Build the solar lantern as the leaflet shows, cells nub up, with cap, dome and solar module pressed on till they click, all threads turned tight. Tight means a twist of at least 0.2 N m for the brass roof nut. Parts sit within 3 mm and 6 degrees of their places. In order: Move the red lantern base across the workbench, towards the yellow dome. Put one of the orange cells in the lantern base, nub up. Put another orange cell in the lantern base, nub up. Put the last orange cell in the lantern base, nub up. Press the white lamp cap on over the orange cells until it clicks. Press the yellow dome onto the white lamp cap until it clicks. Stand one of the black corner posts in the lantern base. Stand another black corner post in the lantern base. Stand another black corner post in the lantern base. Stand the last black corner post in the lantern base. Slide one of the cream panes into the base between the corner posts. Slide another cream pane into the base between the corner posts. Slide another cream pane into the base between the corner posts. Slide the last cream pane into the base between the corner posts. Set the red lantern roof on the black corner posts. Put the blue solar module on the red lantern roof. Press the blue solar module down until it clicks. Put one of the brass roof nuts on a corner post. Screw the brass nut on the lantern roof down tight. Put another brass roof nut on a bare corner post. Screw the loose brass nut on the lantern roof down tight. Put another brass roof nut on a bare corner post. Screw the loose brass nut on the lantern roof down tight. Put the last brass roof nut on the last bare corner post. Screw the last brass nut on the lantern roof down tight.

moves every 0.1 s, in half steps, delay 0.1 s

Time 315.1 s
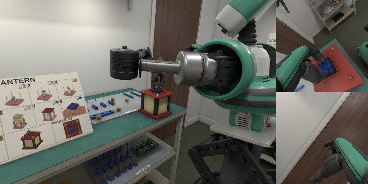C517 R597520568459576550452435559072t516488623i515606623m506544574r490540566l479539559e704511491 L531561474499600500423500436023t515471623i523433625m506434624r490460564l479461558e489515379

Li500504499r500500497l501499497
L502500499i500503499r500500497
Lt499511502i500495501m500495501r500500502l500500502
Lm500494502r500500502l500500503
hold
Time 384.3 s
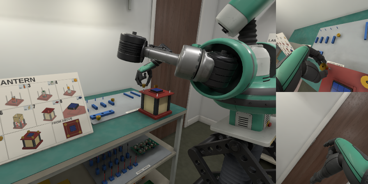C517 R597519568459576550452435559072t516488623i515606623m506544574r490540566l479539559e704511491 L511556475499600500600501491018t515470624i524438626m506437625r490457556l478458551e494503397

hold
Lt502481494i498512495
hold
hold
hold
hold
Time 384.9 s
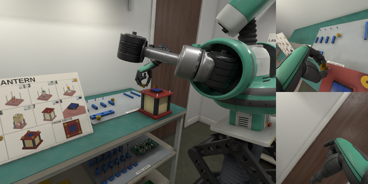C517 R597519568459576550452435559072t516488623i515606623m506544574r490540566l479539559e704511491 L511556475500600500600500490018t515470624i524439625m506438625r490457556l478458551e494503397

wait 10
L503500501
L503502501501500502500
L502506503
L502506503502500503500
L501506502
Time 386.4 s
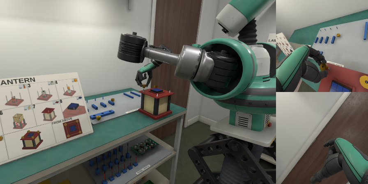C517 R597519568459576550452435559072t516488623i515606623m506544574r490540566l479539559e704511491 L511557476498600501600502490018t515470624i524439625m506438625r490457556l478458551e494503398

L500506500
L500506500
L500504500
L500504500
L500506500e500496500
